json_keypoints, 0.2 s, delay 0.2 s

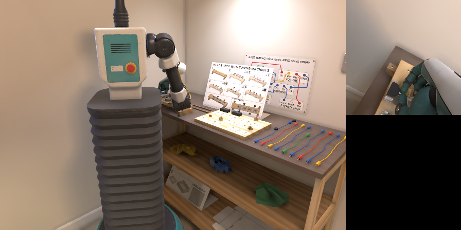R 445 -191 85, -14 20 -97, 81 58 0, 0, tips 18 37 107, 19 53 108, 6 45 62, -10 43 56, -22 42 51. Base. Camera -1119 -124 510, 93 -8 -35, -9 -100 -2
{"arm": {"points": [462.3, -215.2, 201.1, 437.3, -197.2, 84.7, 453.5, -185.6, 84.7], "thumb": [18.1, 37.3, 106.9], "index": [19.5, 52.6, 108.3], "middle": [6.0, 44.7, 62.4], "ring": [-9.8, 43.2, 56.1], "little": [-21.6, 41.5, 50.7]}, "base": [0.0, 0.0, 0.000]}

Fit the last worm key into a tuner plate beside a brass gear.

{"arm": {"points": [446.7, -192.5, 189.0, 422.0, -175.0, 72.5, 438.2, -163.4, 72.5], "thumb": [20.7, 47.4, 101.8], "index": [20.9, 43.4, 102.2], "middle": [6.0, 44.7, 62.3], "ring": [-9.9, 43.3, 56.0], "little": [-21.2, 41.5, 50.6]}}
